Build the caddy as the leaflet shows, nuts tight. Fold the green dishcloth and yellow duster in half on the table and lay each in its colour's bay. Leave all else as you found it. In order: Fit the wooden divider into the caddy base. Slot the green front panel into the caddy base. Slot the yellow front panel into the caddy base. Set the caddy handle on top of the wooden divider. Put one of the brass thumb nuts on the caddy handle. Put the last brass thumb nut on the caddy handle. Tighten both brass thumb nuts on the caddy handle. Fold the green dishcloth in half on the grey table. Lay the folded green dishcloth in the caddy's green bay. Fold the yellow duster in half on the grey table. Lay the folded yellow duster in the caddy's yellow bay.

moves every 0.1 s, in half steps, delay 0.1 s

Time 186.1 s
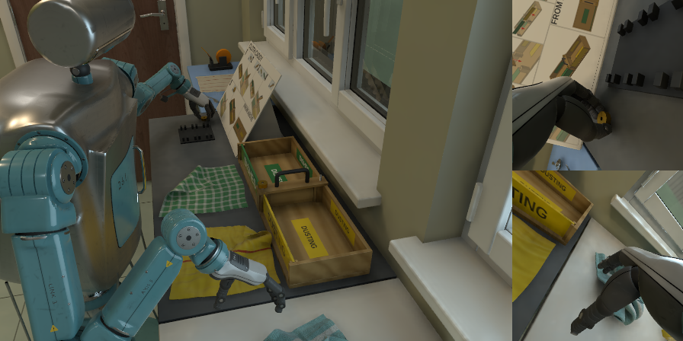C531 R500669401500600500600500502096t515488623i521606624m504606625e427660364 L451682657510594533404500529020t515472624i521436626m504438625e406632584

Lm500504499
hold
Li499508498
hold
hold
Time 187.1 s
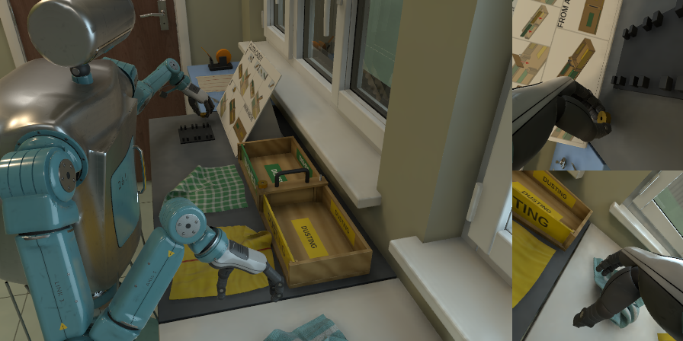C531 R500662403500600500600500505083t515498624i521595626m504596625e433660365 L450676657509594533404499529019t515472624i521437626m504439626e404631585

R505484558500476500500t500512500i500489500m500488500 L513400481t501491498
R506494560500476500500t500513500i500489500m500488500 L527408459498500494500t501489497i499507498
R506496560500474500500t500511500i500489500m500488500 L541424436497500492500t501488497i499508498m501504498
R504498561500474500500t500510500i500490500m500490500 L549444421496500491500
R503498559502476499500t500502500i500494500m500495500 L554456414497500490500
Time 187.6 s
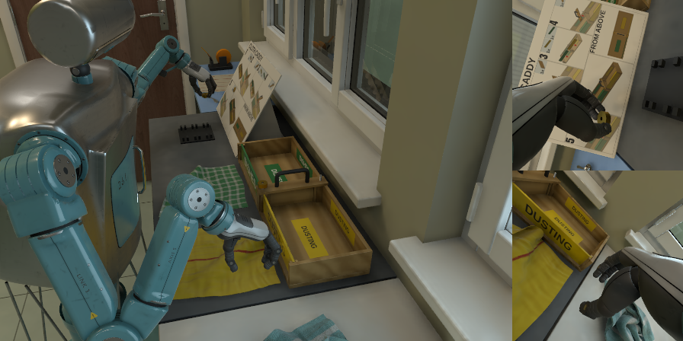C531 R501657420500600499596500530044t515517624i521576626m504576625e447659373 L457651647513594532404504528019t515472624i521437626m504439625e399632583

R503498559503476500500t500502500i500497500m500497500 L558462412496500488500
R506498560501474502500t500499500m500499500 L558466409495502489500
R506498560500474500500t500507499i500494499m500497499 L560472408496506491500
R505498558502474499500t500502500i500499500m500499500 L560476408497508492500
R505498558502476499500t500505499i500497499m500498499 L560480408497512495500
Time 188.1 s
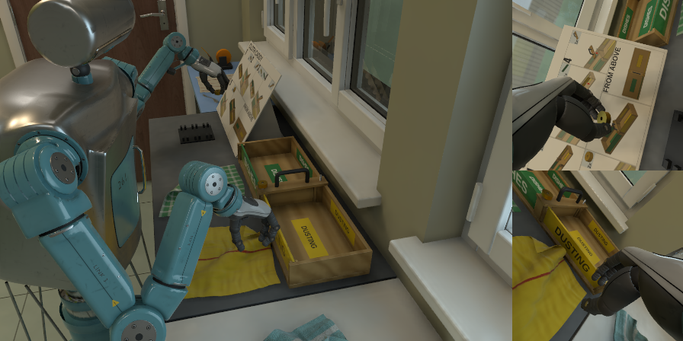C531 R502657436500600499586500551033t515522624i521569625m504571625e454658381 L472642624521593530405512530019t515472624i521437626m505439625e400640578

R505498558500476500500t500499500i500503500m500501500 L561484407497516495500
R504496561500474500500 L561488407498518497500
R504496561502474499500t500499501e531484522 L561492407498520497500
R505498558502476499500e535478512 L561496407499524498500
R505498558501476502500e539472506 L560498405500526500500
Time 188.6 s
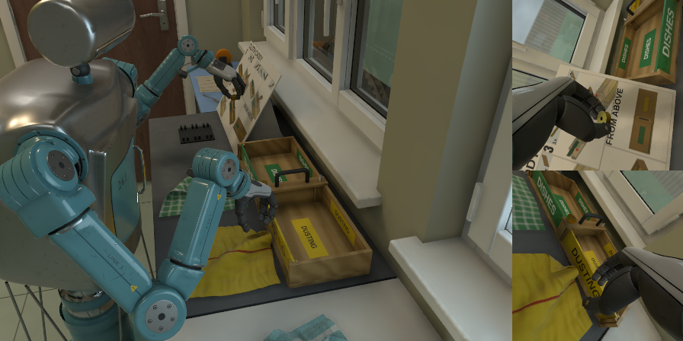C531 R503656450500600500574500567034t515522624i521571625m504571625e460656387 L487638601527593525410515542019t515472624i521437626m505439625e404641578

R503498559501474502500e544466503 L560500405500528500500
R503496559502474499500e544462503 L561504407501530502500
R505498558502476499500e540464511 L561506407501532502500
R506498560503476500500e539464516 L561506407501532502500
R506498560501474502500e531470527 L561508407502534503500
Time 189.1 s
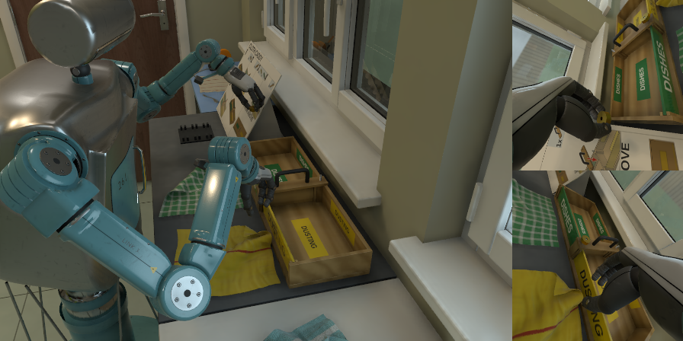C531 R504655466500600500557500582034t515522625i521571625m504571625e471647389 L503639576531593519424513563019t515472624i521437626m505439625e413636582

R505498558500474500500e524478537 L562512409502534503500
R503496559502476499500 L561512410502536503500
R504498556502476499500 L562512409504536502500e587492487
R505498548502480499500 L562512409504536502500e597510467
R504498539501484502500 L564512407503536500500
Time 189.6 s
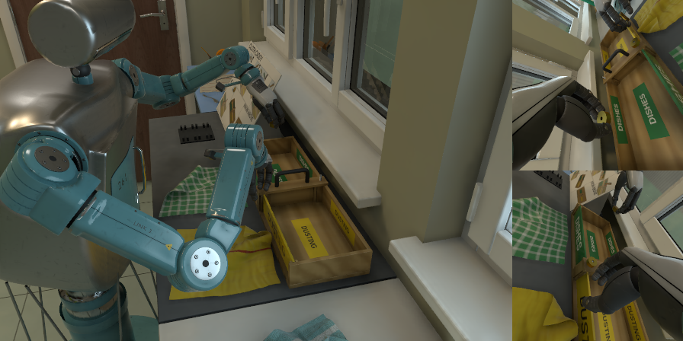C531 R506655482500600500537500593034t515522625i521571625m504571625e477640399 L519642551532594512446508584019t515472624i521437626m505439625e432629585

R501498522500490500500 L561512407506536501500m500503499
R500498507 L561510407506536501500
R500500500 L561510407506536501500
L560512408504534499500
L552514418504530499500
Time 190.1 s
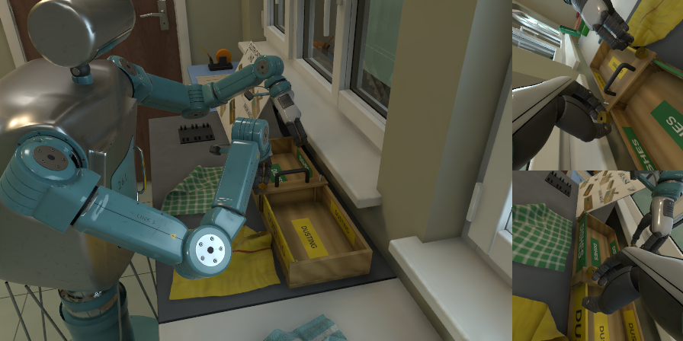C531 R506654487500600500529500596034t515522625i521571625m504571625e479638403 L535645527533594506476503597019t515472624i521437626m504439625e458631570

L544518431504524499500
L531526453502514499500
L520534473500508500500
L514538485t501490498i500507498
L509534489t500492498i500506498m500502499
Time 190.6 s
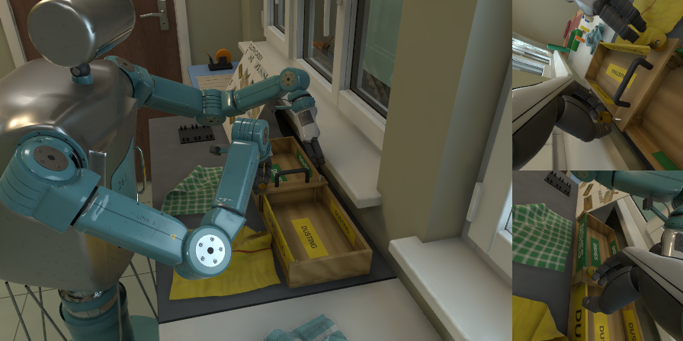C531 R506654487500600500529500596034t515522625i521571625m504571625e479638403 L546651511534594502495500600019t515472624i521437626m504439625e470631557

L503522493
hold
hold
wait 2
L503500500
L503502500
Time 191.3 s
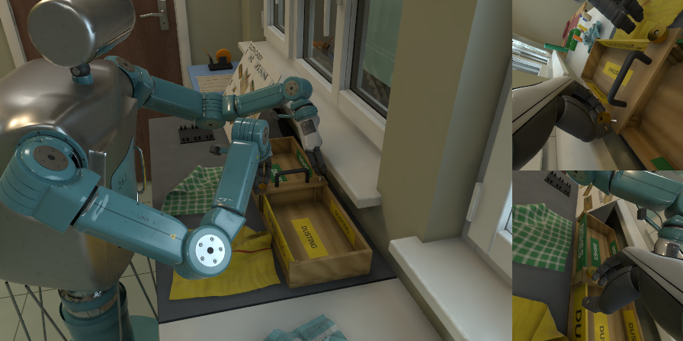C531 R506654487500600500529500596034t515522625i521571625m504571625e479638403 L547656509534594502495500600019t515472624i521437626m504439625e470632555

L504502499500500503500
L504502499501500504500
L504502499501500504500
L503506500
L502508499
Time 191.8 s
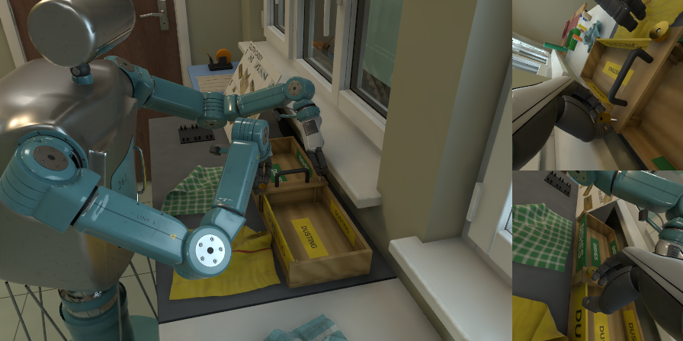C531 R506654487500600500529500596034t515522625i521571625m504571625e479638403 L548657509531595502495500600019t515472624i521437626m504439625e472631554

L500508500
L500508500
L500510500
L500510500
L500510500
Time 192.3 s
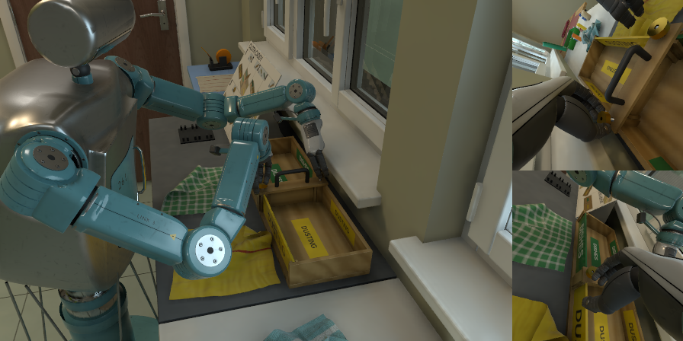C531 R506654487500600500529500596034t515522625i521571625m504571625e479638403 L548659509531595502495500600019t515472624i521437626m504439625e471632554

L500510500t502491498m500502500
L500510500
L500508500
hold
hold
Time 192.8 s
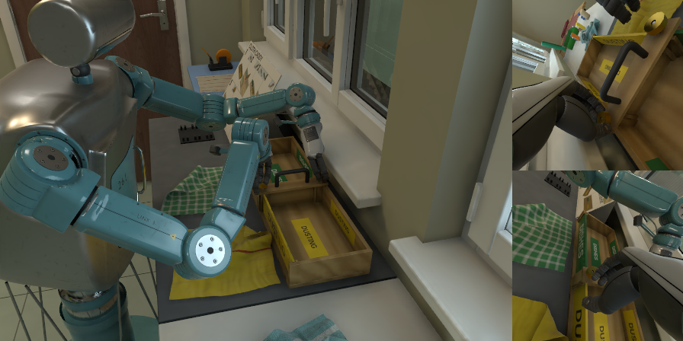C531 R506654487500600500529500596034t515522625i521571625m504571625e479638403 L548661509532595502495500600019t515472624i521437625m504439626e471633553

R501502509500494500500t500498499i500502500m500502500 Lt501495499i500503499m500501499
R503504518501488502500 Lt500501500i500500501m500501500
R504504529501478502500 L498504501i500499500m500499500
R507506537500472500500t500499500e516474526 Lt500502500i500499500m500498500
R506506543500468500500e521462526 L500504500t500502500i500498499m500497500
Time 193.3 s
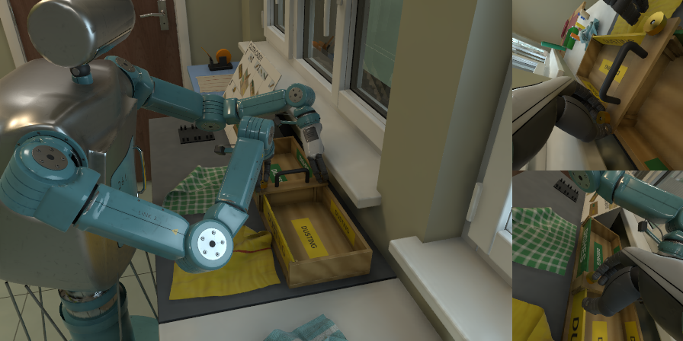C531 R506655491500600500518500598038t515521624i521573625m504573625e479637406 L548661509531595502495500600022t515473625i521435626m504438626e471633553

R506508540500470500500e521458526 L497504500499500498500t500503500i500497500m500497500
R506514533500474500500e515464521 L485502496t500507500i500492500m500489500
R505520524502482499500e509474513 L471500491500500497500t500505500i500492500
R502526513502490499500e507484503 L471500474m500493500
R501528504e507490493 L478500459i500498500
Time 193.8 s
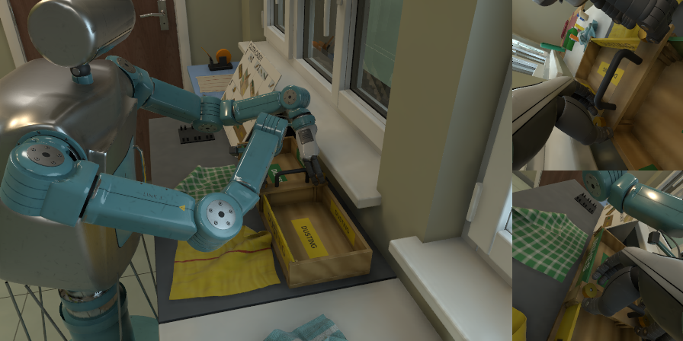C531 R508659500500600500495500600038t515520624i521573625m504573625e484628412 L544662508533594502495500600037t515479624i521427626m504427626e468635555

R502520499 L498502467m500500499
L516502488
L521498509
L521498519
L526500519t496501500
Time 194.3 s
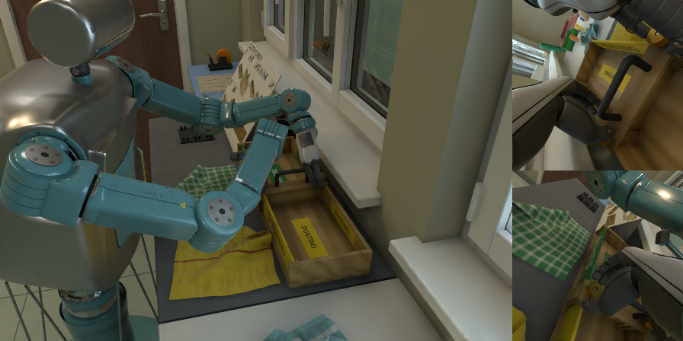C531 R508662500500600500495500600038t515520624i521573625m504573625e485627411 L545662504532595502495500600036t520478624i521426626m504426625e469636553

L530502515t493503500
L526502519t490502500
L510500520t490498499
R502500499 L480498514500500500500t493497499
R506500501e506486498 L458500500t500498500
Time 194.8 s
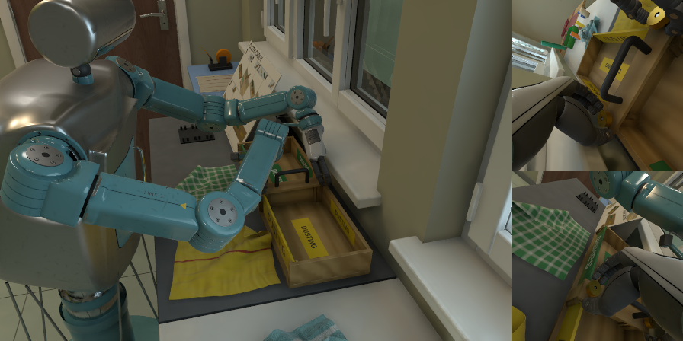C531 R508662500500600500495500600038t515520624i521573625m504573625e485627411 L549662508533594502495500600040t512481624i521426626m504426625e471633552

R523500515e512466516 L461502476t503499500
R537500530e513452535 L476500460
R517500530e509460530 L499500468
R490498517e509474506 L516500488t501500500
R476498500e510484483 L522500506
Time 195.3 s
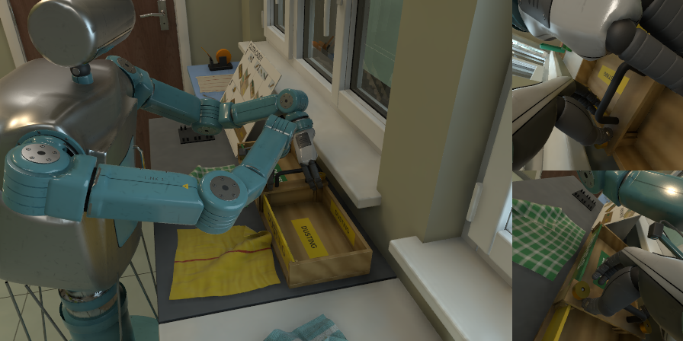C531 R512662505500600500495500600038t515520624i521573625m504573625e487619416 L544662503532595502495500600038t515480624i521426626m504426625e468637554

R472500488e512484472 L521500519
R467502494t505502500e511482477 L527500520
R465500506t507503500e509478489 L530500515t492502501
R467500502t508506500e508478487 L523500515t490500501
R479500488t507509500e506486478 L508500519t490496500
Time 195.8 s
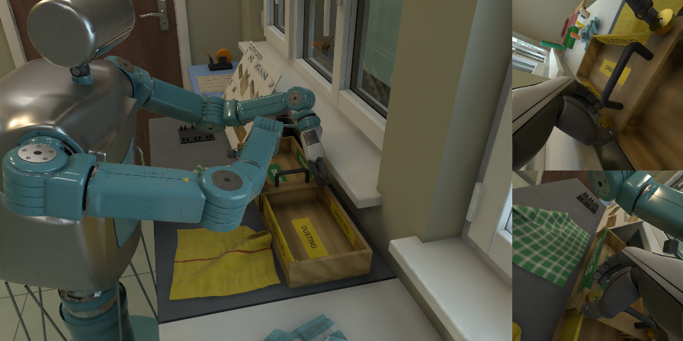C531 R505662504500600500495500600044t514514624i521573625m504573625e489614411 L549662506532595502494500600043t518484625i521426626m504426625e471634552

R508500477t503508500 L480500514t495495499
R539500479t499501500 L458500500t501498499
R553500502t497499500 L461500476t504500500
R546500526t497498500 L478500462
R517500530 L499500468
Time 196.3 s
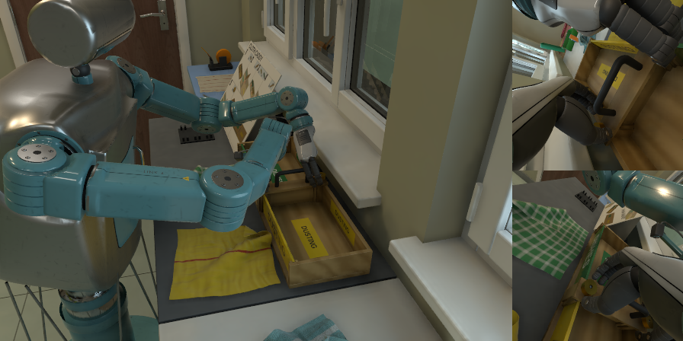C531 R512662503500600500495500600037t516521624i521573625m504573625e490612413 L543662504533594502495500600038t514480624i521426626m504426625e467637554

R488500518t499499500 L517502490
R476500500 L521500509
R470500489 L521500519
R467500494t505501500 L526502519t494501500
R466500504t507503500 L529502513t492501500
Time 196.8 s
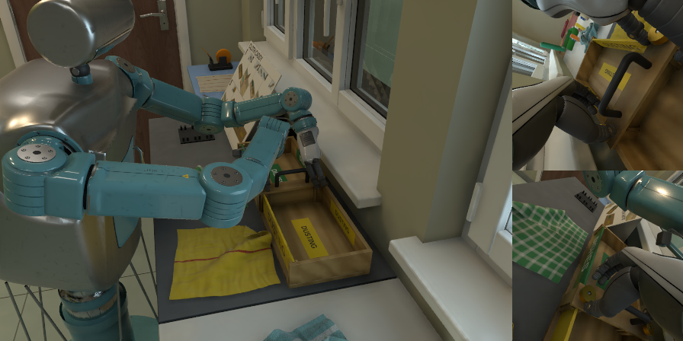C531 R508662503500600500495500600041t509517624i521573625m504573625e490612412 L546662505532595502494500600038t522479625i521426626m504426625e470635553

R468500501t508506500 L523502515t490499499
R477500489t507509499 L510502520t491495499
R509500479t504508499 L480498514
R539500479t499501500e501494492 L458498500t501498500
R553500502e498492521 L461502476t503500500
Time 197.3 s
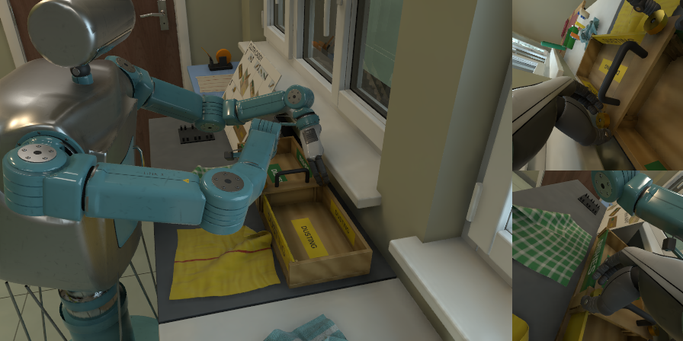C531 R506662501500600500495500600036t519523624i521573625m504573625e490613408 L547662508533595502495500600038t511479624i521426626m504426625e470634553

R546500526t497498500 L476502460t504500500
R518500529 L499500468
R490500517t499499500 L517500490
R476500500 L521500509
R470500489 L521500519t498501500
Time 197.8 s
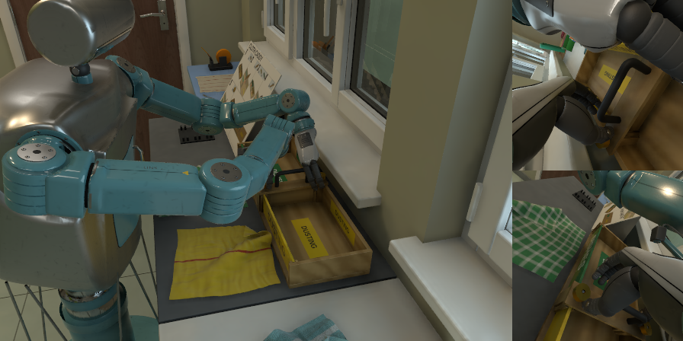C531 R511662505500600500495500600039t512520624i521573625m504573625e489612415 L544662503532595502495500600037t519479624i521426626m504426625e469636553

R467500494 L527502520t494502501
R464500504t507503500 L530502515t492503501
R468500501t507505500 L524502517t490501500
R479500488t506508500 L508500519t490497499
R511500477t503506500 L480498514t494496499
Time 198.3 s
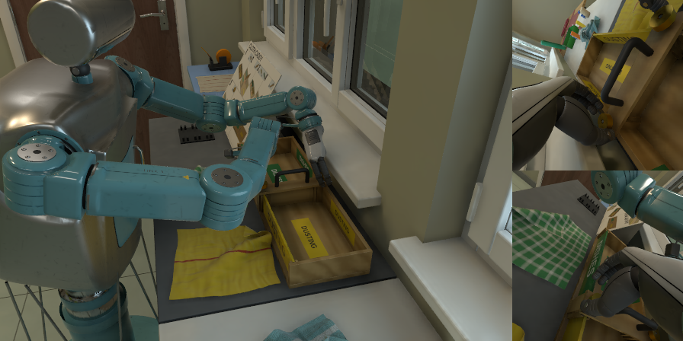C531 R504662503500600500495500600040t516519624i521573625m504573625e490612411 L550662507532595502495500600041t514482625i521426626m504426625e471633552

R538500480t499501500 L458500500t501498500
R551500503 L461502476t504499500
R546500526t497499500 L476500460
R518500529 L499500468
R490500517t499499500e500492514 L517502490t501500500
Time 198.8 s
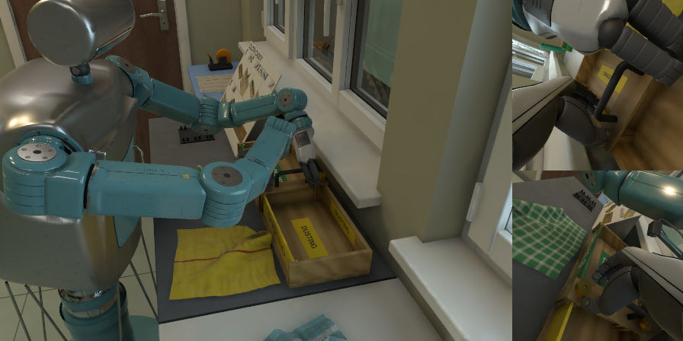C531 R513662504500600500495500600037t516521624i521573625m504573625e489612413 L543662503533594502495500600038t514480624i521426626m504426625e467636554

R476500500 L521500509
R470500489 L521500519
R467502494t505501500 L527502520t494501500
R466500504t507503500 L530502515t492502500
R468500501t508506500 L523502515t490500500
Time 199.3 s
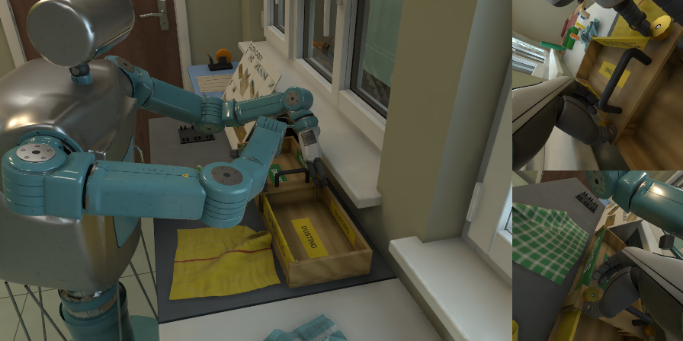C531 R506662504500600500495500600044t513514624i521573625m504573625e490612411 L548662506532595502494499600042t519483625i521426626m504426625e471634552

R479500488t506508500 L508500519t491496500
R509500479t502507499 L480498514
R539500479t499501500 L458500500t501498500
R553500502t497499500 L461502476t504500500
R546502526 L476500460t504500500
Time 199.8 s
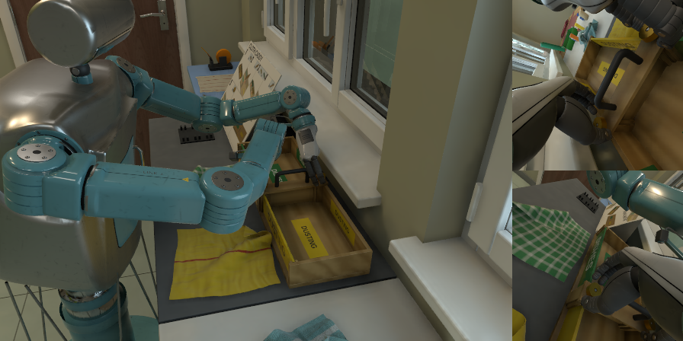C531 R509662500500600500495500600036t517522624i521573625m504573625e490612408 L544662508533595502495500600038t512479625i521426626m504426625e468635555

R517500530 L499500468
R488500518 L517500490
R476500500 L521500509
R470500489e507494475 L521500519
R467500494t505501500 L526502519t494501500
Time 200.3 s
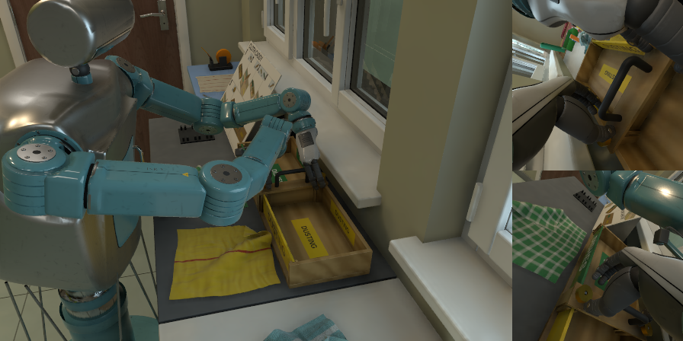C531 R510662504500600500495500600040t510519624i521573625m504573625e489612414 L545662504532595502495500600037t521478624i521426626m504426625e469636553

R466500504t507503500 L529502513t492502500
R468500501t508505500 L524502517t490499500
R477500489t506509500e500510480 L512500521t491496499
R506500478 L497498517t495496499
R531500478t499501500 L487500509t501499500
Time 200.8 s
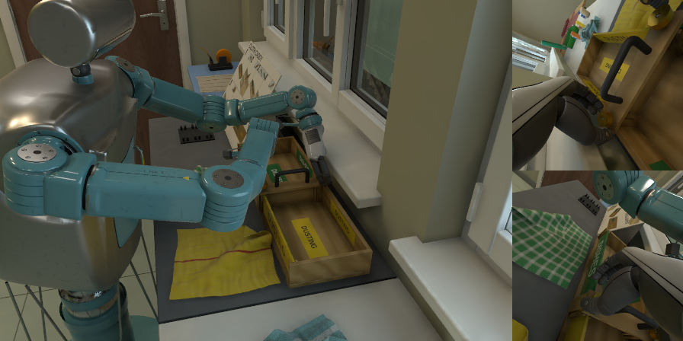C531 R503662502500600500495500600038t518521624i521573625m504573625e490612409 L550662508532595502495500600039t512480624i521426626m504426625e471633552

R530500486t497499500 Lt503500500
Lt504500500
hold
hold
R502500499t500499500 L483498497
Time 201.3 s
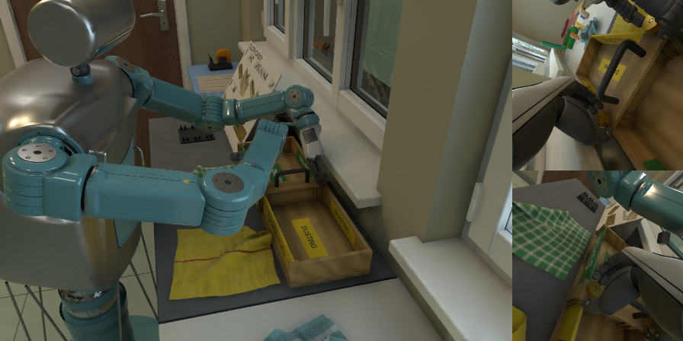C531 R508662500500600500495500600037t515521624i521573625m504573625e490613408 L548662509533595502495500600038t515480624i521426626m504426625e470634554

R507500500 L469498491
R523500515 L469500473
R535500532 L481502460
R517500530 L501502470
R491500519 L516500488
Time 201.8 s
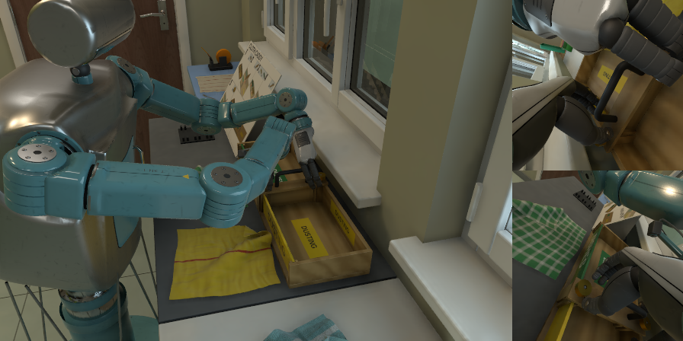C531 R513662504500600500495500600038t515520624i521573625m504573625e490612413 L543662503533594502495500600038t515480624i521426626m504426625e467637554

R481500501 L518498504
R479500491 L515500514
R476500490 L517502517t495500500
R475500496t506502500 L519502516
R475502506t507504500 L521500509t491502501
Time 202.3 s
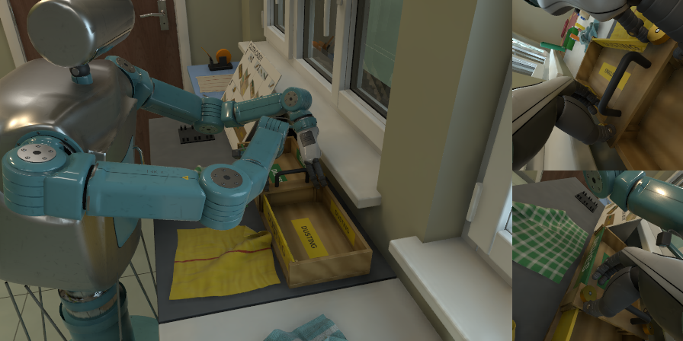C531 R508662503501600500495500600042t511517624i521573625m504573625e490613412 L546662505532595502494500600038t521480624i521426626m504426625e470635553

R476502507t507506500 L523500505t491499500
R477500499t505508499 L517500510t491497500
R483500487t503509499 L504500519t494494499
R511500477t499504499 L479500515
R539500479t497499500 L458500500t503499500
